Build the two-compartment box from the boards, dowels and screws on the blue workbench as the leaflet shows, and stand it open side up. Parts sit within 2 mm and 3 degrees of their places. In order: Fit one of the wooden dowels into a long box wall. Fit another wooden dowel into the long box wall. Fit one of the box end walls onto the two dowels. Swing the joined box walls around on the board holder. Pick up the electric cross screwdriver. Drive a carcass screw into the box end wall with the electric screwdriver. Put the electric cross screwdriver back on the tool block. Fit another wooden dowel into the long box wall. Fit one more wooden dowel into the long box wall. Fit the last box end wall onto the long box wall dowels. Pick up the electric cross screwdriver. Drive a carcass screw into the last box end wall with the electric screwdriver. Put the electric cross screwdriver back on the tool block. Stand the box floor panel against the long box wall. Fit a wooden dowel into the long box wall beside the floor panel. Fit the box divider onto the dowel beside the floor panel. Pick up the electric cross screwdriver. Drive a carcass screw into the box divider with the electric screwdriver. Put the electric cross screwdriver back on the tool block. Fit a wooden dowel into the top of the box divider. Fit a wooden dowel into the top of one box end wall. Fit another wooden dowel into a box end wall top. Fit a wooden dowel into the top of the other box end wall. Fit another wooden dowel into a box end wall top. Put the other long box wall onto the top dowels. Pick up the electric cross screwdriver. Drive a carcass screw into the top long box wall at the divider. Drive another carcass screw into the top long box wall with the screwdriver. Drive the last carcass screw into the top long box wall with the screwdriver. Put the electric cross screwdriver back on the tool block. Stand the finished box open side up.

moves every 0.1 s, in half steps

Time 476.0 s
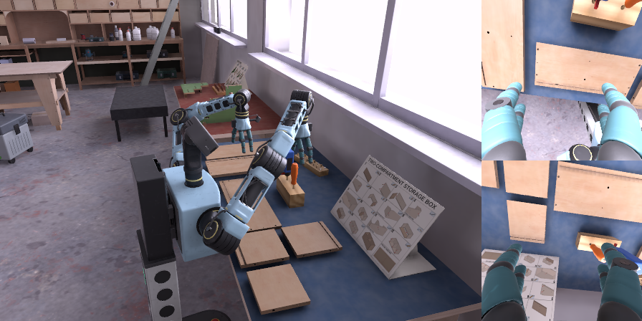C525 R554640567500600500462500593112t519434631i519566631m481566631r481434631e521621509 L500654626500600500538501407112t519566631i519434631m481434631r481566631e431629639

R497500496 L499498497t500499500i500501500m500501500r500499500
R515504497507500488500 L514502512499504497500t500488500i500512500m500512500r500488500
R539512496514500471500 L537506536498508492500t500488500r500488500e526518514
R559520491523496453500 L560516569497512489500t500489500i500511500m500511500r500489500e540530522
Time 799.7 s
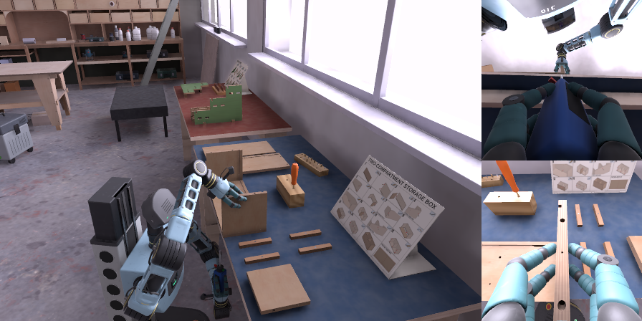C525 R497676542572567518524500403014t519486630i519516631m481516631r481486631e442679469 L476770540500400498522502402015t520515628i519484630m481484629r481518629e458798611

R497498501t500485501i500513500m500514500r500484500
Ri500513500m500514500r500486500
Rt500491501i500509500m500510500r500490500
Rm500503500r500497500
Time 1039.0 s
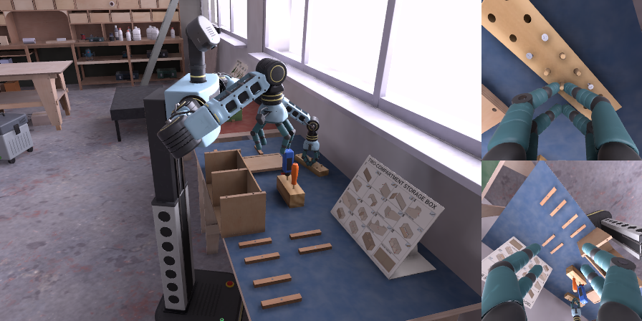C525 R523600496506600502412504547060t519462631i519538631m481538631r481461631e457583472 L593706685501600500593499464003t518509632i519490632m481494631r481507630e526612691

hold
hold
Li499510496
hold
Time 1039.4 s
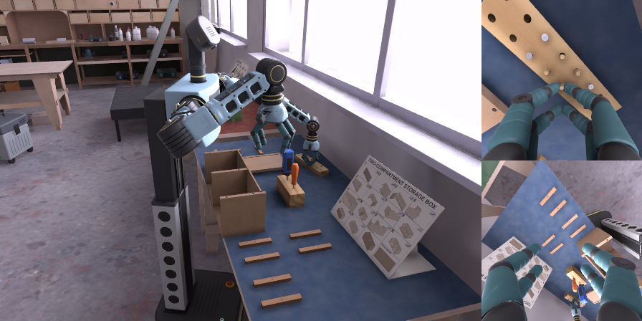C525 R523600496506600502412504547060t519462631i519538631m481538631r481461631e457583472 L593706685501600500593499464003t518509632i519490632m481494631r481507630e526612691

Li499510496
Li499510496
Li499511496
Li499511496
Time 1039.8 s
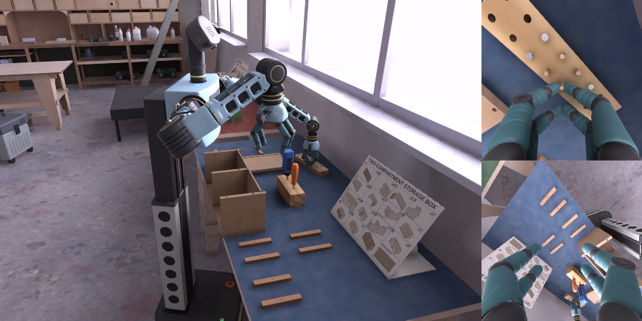C525 R523600496506600502412504547060t519462631i519538631m481538631r481461631e457583472 L593706685501600500593499464003t518509632i519490632m481494631r481507630e526612691

Li498510496
Li498510496
Li498510496
Li498510496
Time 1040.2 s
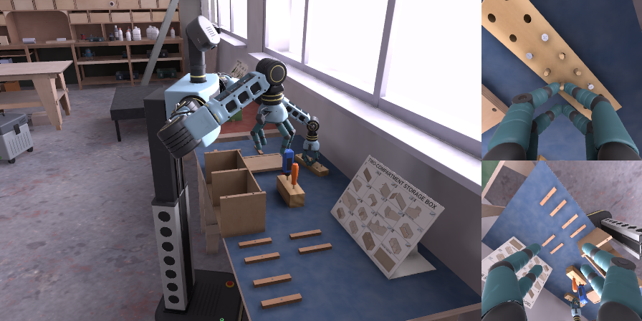C525 R523600496506600502412504547060t519462631i519538631m481538631r481461631e457583472 L593706685501600500593499464003t518510632i519490632m481494631r481507630e526612691

Li498510496
Li498510496
Li498510496
Li498510496
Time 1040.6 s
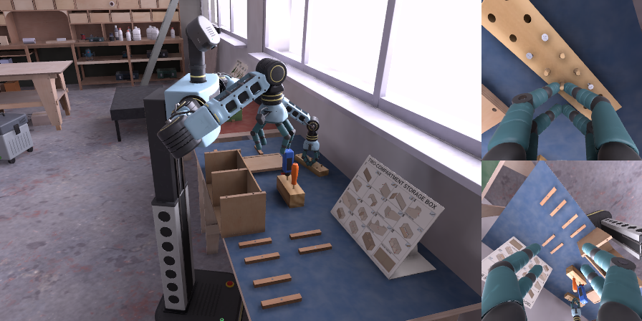C525 R523600496506600502412504547060t519462631i519538631m481538631r481461631e457583472 L593706685501600500593499464003t518510632i519490632m481494631r481507630e526612691

L497488501i498510496
L497474501i498510496
L497458501i498510496e500468516
L496446498i498510496
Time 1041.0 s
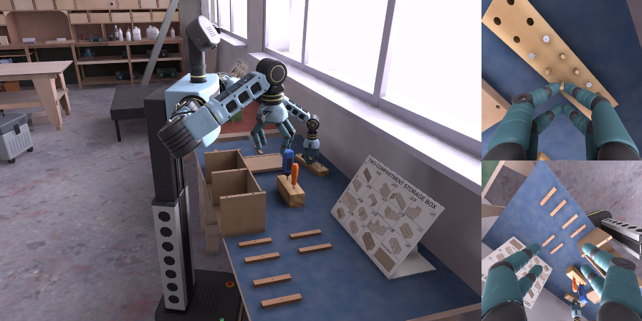C525 R523600496506600502412504547060t519462631i519538631m481538631r481461631e457583472 L593703685501600500593499464003t518510632i519490632m481494631r481507630e526609692

L499428481503508504500i498510496
L502408458510518507500i498510496
L500392429517530514500i498510496
L491382408525538521500i497510496
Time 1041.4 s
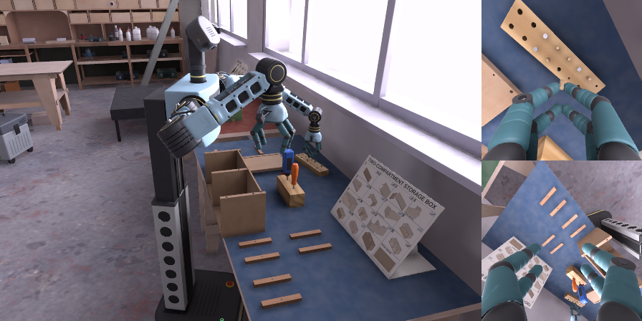C525 R523600496506600502412504547060t519462631i519538631m481538631r481461631e457583472 L593689680498600504590504457003t518510632i519490632m481494631r481507630e527601694

L465380401525534530500i497510496
L436384404519522536500i497510496
L408394414508510539500i497510496
L391404420500500538500i497510496
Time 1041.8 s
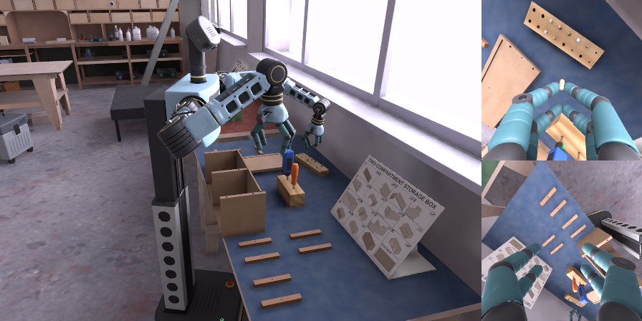C525 R523600496506600502412504547060t519462631i519538631m481538631r481461631e457583472 L585671664484597517581523446003t518510632i519490632m481494631r481507630e529591690

L384410421492498536500t501494498i497510496
L384410416488498534500i497510496
L389412407486504529500i497510496e493466505
L394414397488512523500i497510496
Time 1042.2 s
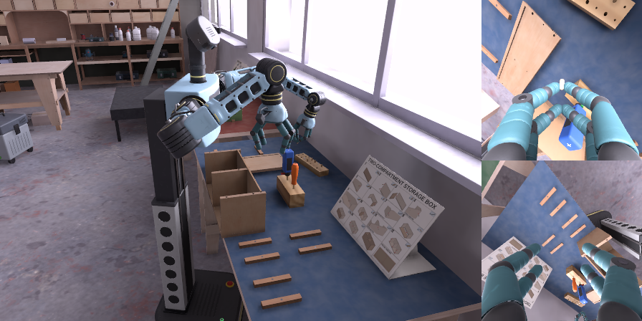C525 R523600496506600502412504547060t519462631i519538631m481538631r481461631e457583472 L566656651467594512576534445003t519510632i519490632m481494631r481507630e527586693

L401424385487522516500i497510496
L407436374488530509500i497510496
L410454364490536501500i497510496
L411470358493540496500i497510496
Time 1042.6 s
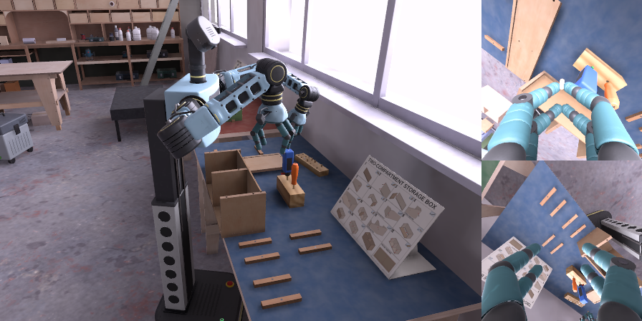C525 R523600496506600502412504547060t519462631i519538631m481538631r481461631e457583472 L551645631464593512565534432003t519510632i519490632m481494631r481507630e529581688

L410486355493542492500i497510496e535482407
L407500354495542488500i497510496e533484393
L403514356492542485500i497510496e527486387
L400526361493540480500i497510496
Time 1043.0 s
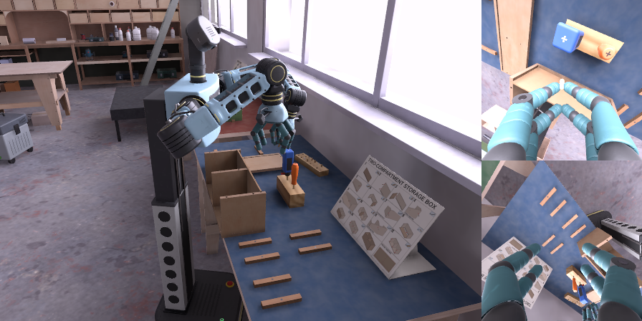C525 R523600496506600502412504547060t519462631i519538631m481538631r481461631e457583472 L537644608474595518549529418003t519510632i519490632m481494631r481507630e535578672

L395534367489536478500t500494497i497510496
L389540373487534477500i497510496
L383542380482530479500i497510496
L380542387477526479500i497510496
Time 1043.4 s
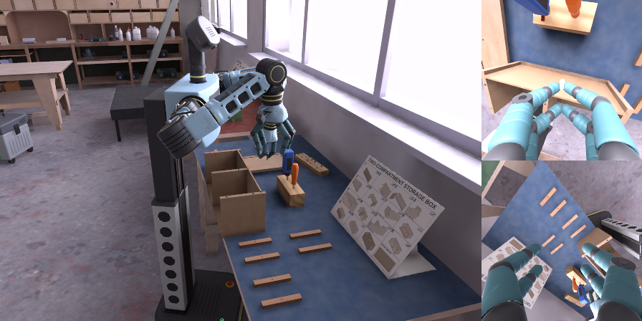C525 R523600496506600502412504547060t519462631i519538631m481538631r481461631e457583472 L520650587490598517535520408003t519510631i519490632m481494631r481507630e536578651

L383536402475522484500i497510496
L390528417474518488500i497510496
L409520437477514492500i497511496
L431512456481510497500i497511496
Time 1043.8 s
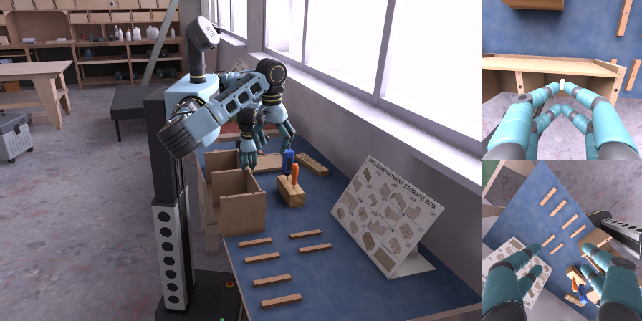C525 R523600496506600502412504547060t519462631i519538631m481538631r481461631e458583472 L505655573499600507526507404003t519510631i519490632m481494631r481507630e533579636

L455506473488506498500i497511496
Li497511495
Li498511495
L496500500i498511495
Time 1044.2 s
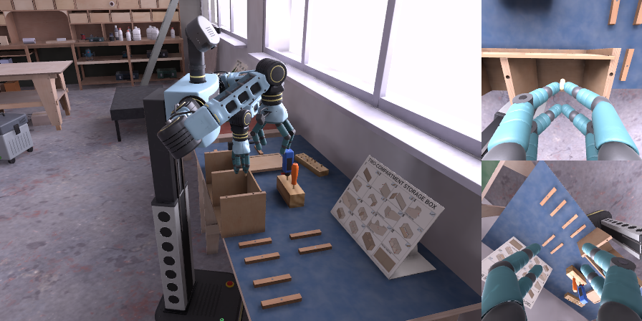C525 R523600496506600502412504547060t519462631i519538631m481538631r481461631e458583472 L498657568501600501523500403003t519510631i519491632m481494631r481507630e532579633

Li498510496
L496500503i498510496
Li498510496 B499503500
Li498510496 B495513500
Li498510496 B490527500
